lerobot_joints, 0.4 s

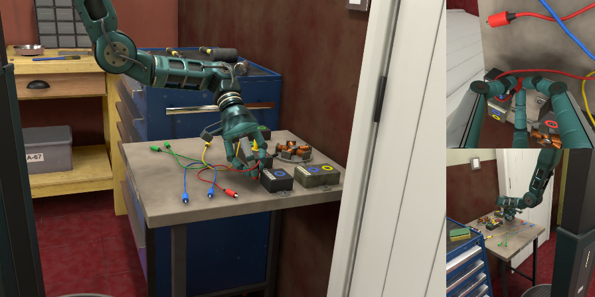R joints -15 13 69 -56 -85 -59, 507 -20 833, 34 -21 -92, 5 98 -21, 12, tips 0 -15 152, 11 6 151, -13 7 151. Torso joints 790. Base. Camera 338 -949 1246, 9 93 -36, 100 -9 3
{"j1.pos": -15.4, "j2.pos": 12.9, "j3.pos": 69.2, "j4.pos": -55.6, "j5.pos": -84.6, "j6.pos": -59.3, "grip.pos": 8, "thumb_x.pos": 0.0, "thumb_y.pos": -15.4, "thumb_z.pos": 152.0, "index_x.pos": 10.5, "index_y.pos": 6.1, "index_z.pos": 151.0, "middle_x.pos": -12.6, "middle_y.pos": 7.3, "middle_z.pos": 151.2, "t1.pos": 790.5, "forward.pos": 0.0, "left.pos": 0.0, "turn_left.pos": 0.0}

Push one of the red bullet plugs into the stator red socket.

{"j1.pos": -13.3, "j2.pos": 15.7, "j3.pos": 66.6, "j4.pos": -53.1, "j5.pos": -84.2, "j6.pos": -62.6, "grip.pos": 7, "thumb_x.pos": 0.0, "thumb_y.pos": -14.0, "thumb_z.pos": 151.4, "index_x.pos": 10.7, "index_y.pos": 6.6, "index_z.pos": 151.1, "middle_x.pos": -12.1, "middle_y.pos": 6.6, "middle_z.pos": 151.7, "t1.pos": 790.5, "forward.pos": 0.0, "left.pos": 0.0, "turn_left.pos": 0.0}
